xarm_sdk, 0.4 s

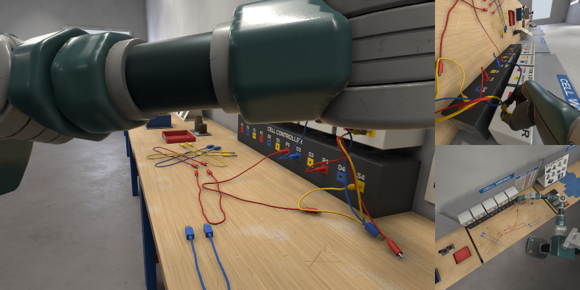R 586 -495 213, 54 -50 -68, 68 74 0, 1, tips 15 37 124, 16 60 125, 7 45 63, -10 43 55, -22 42 50. Base. Camera -126 -492 339, 87 43 -25, 45 -89 1
arm.set_servo_cartesian([586.1, -494.6, 212.8, 179.8, 47.1, 137.3])
arm.set_gripper_position(5)
arm.move_thumb(15.4, 36.9, 123.6)
arm.move_index(15.7, 60.0, 124.9)
arm.move_middle(6.7, 44.9, 62.6)
arm.move_ring(-9.8, 42.7, 55.5)
arm.move_little(-21.9, 41.6, 50.5)
base.move(0.0, 0.0, 0.0)

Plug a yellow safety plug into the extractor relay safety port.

arm.set_servo_cartesian([592.7, -501.8, 213.4, 179.8, 47.2, 137.2])
arm.set_gripper_position(0)
arm.move_thumb(17.0, 54.1, 117.5)
arm.move_index(18.8, 43.1, 118.9)
arm.move_middle(6.6, 45.0, 62.6)
arm.move_ring(-9.9, 42.2, 55.8)
arm.move_little(-21.4, 41.2, 50.8)
